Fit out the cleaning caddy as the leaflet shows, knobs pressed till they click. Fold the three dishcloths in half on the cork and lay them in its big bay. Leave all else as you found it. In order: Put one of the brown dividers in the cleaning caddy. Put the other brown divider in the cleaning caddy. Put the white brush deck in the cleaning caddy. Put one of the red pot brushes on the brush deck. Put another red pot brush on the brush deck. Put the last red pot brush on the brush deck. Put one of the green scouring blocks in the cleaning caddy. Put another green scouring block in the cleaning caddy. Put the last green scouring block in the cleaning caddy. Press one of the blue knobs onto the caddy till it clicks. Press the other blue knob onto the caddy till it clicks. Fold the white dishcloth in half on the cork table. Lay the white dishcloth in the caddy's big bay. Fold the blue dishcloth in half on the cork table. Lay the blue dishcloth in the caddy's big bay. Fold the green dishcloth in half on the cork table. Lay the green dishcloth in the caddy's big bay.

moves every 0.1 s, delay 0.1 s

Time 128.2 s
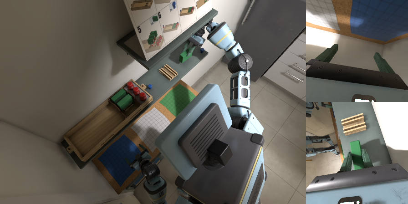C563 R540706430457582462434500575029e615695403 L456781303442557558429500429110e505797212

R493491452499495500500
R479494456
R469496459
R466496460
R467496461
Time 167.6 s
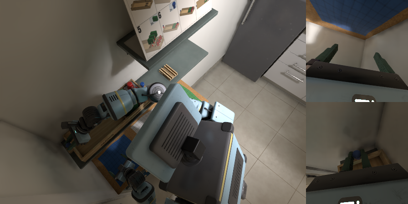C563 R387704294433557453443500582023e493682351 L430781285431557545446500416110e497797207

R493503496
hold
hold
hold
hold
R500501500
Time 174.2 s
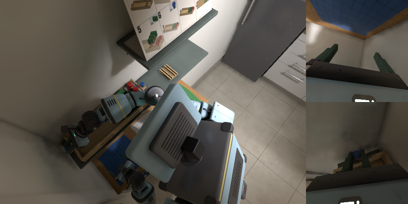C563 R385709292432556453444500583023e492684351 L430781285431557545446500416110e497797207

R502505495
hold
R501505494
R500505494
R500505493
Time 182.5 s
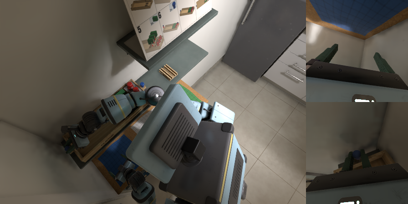C563 R385709292431556454445500583023e492685352 L430781285431557545446500416110e497797207

R500501503501498499500
R499502502
R499503501501499500500
R499503500501499500500
R499504499
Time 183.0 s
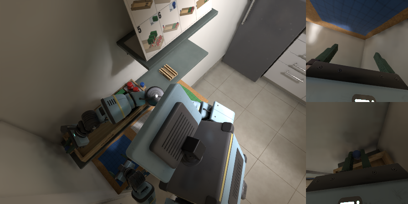C563 R385709292433556452442500582023e492686351 L430780285431557545446500416110e497797208

hold
R500504500
R501504499
R501505499
R501505498501499499500
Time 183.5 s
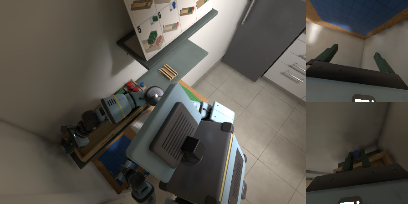C563 R386709292432556452442500582023e492686352 L430781285431557545446500416110e497797207

R502505498
R502505497
R502505496
R502505495
R501505494
R501505493
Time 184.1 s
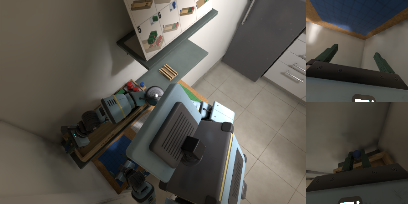C563 R386709292432556453442499582023e492685351 L430781285431557545446500416110e497797207

hold
R500505492
hold
R500505492
R499505492499501499500
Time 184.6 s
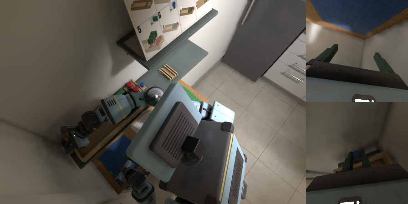C563 R386709292432557453442499582023e492685350 L430781286431557545446500416110e497797207

R498505493
R499505494500500499500
R499505496500500499500
R500506497
R500506499500501499500
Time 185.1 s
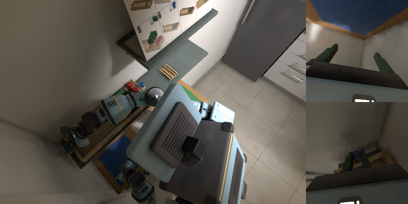C563 R385709292431556454444500583023e492685351 L430781285431557545446500416110e497797207

R500505499
R500505500501501499500
R500505501
hold
R500506500500499499500
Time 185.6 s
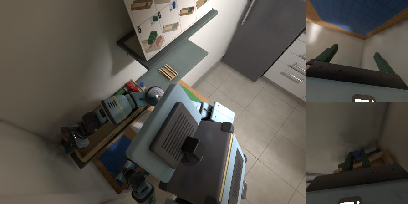C563 R385709292430556455445500584023e492684351 L430781285431557545446500416110e497797207

R500505500500497499500
R500505500501497499500
R499505500501500498500
R499505500501503498500
R500505500501503499500
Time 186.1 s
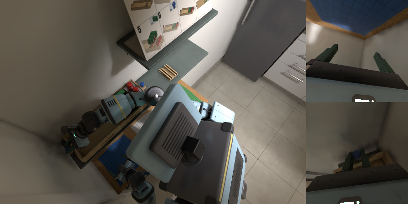C563 R385709292431556454445500583023e492685351 L430781285431557545446500416110e497797207

R499505500
R499505499501497499500
R500505499501496499500
R500505500500499499500
R500505500500502499500
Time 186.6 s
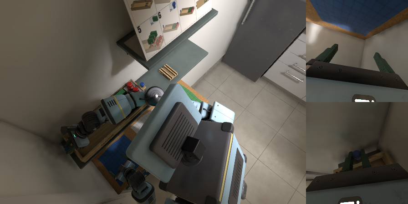C563 R385709292432556453443500582023e492685351 L430781285431557545446500416110e497797207

R500505500501503499500
R500505499
R500505498501498499500
R501506498501496498500
hold
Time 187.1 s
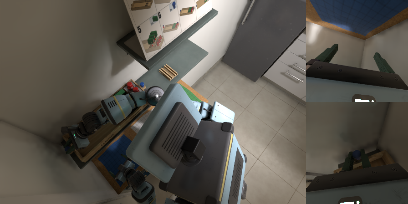C563 R386709292431556453444500583023e492685351 L430781285431557545446500416110e497797207

hold
R500506499500500499500
R500508499500501499500
R500511500
R500514499
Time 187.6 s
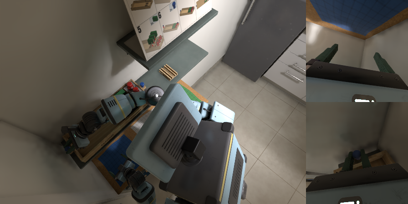C563 R386709292431555453444500583023e492685352 L431780285431557545446500416110e497797207

R500516499
R500517499502500497500
R500518499
R500520499
hold
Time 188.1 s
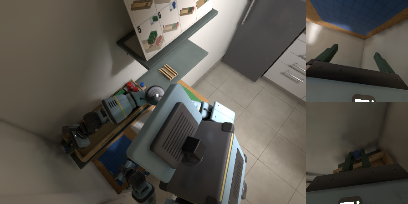C563 R385709292429554454445499583023e492685352 L431780285431557545446500416110e497797207

R500521499
hold
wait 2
R500521499
hold
hold
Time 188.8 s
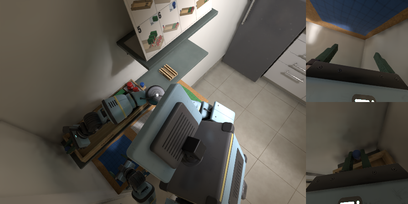C563 R386710292429553454445499583023e492685353 L431780285431557545446500416110e497797207

hold
R500521499
hold
hold
hold
R500518499
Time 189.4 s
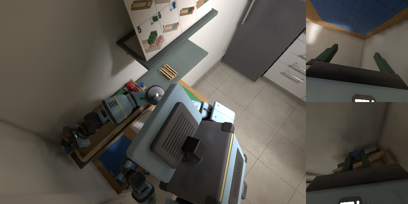C563 R386710292430554454445499583023e492685353 L431780285431557545446500416110e497797207

R500517499
R500515499
R500514499
hold
R500513499
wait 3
R500512499
R500511499
R500510499
R500509499
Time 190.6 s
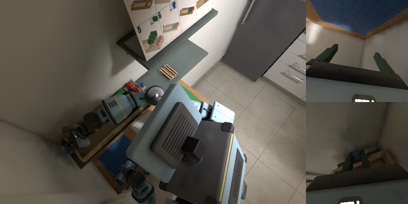C563 R386710292430555454445500583023e492685352 L431780285431557545446500416110e497797207

hold
hold
hold
hold
hold
R500508499
R500507499
R500506499
hold
R500505499
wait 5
R500504499
hold
R500503499
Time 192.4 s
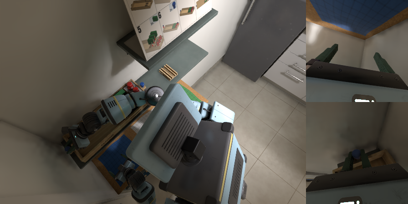C563 R386710292431556454444500583023e492685351 L430781285431557545446500416110e497797207

hold
hold
hold
hold
hold
hold
R500502499
hold
hold
R500501499
hold
hold
hold
hold
hold
R500500498
R500499498
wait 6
R500498499
R500498500
hold
hold
hold
hold
hold
R500500500500500500500
hold
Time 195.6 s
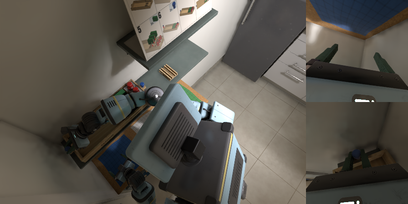C563 R386710292432557454444500583023e492685351 L430781285431557545446500416110e497797207

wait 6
R500500500500500500515
hold
hold
hold
hold
hold
R508492505
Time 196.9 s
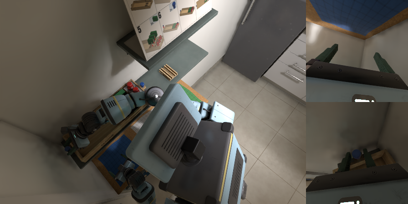C563 R386710292432557454444500583038e492685351 L430781285431557545446500416110e497797207

R515484510
R518480513499500501500
R520483512
R525484512500500500500
R531486513
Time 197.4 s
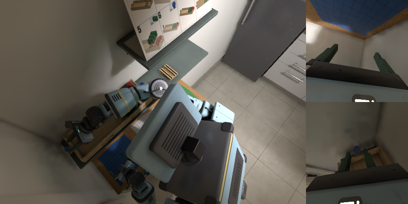C563 R394702297431556454444500583038e500676362 L430781285431557545446500416110e497797207

R534486515
R533487515
R520493509
R507498502
hold
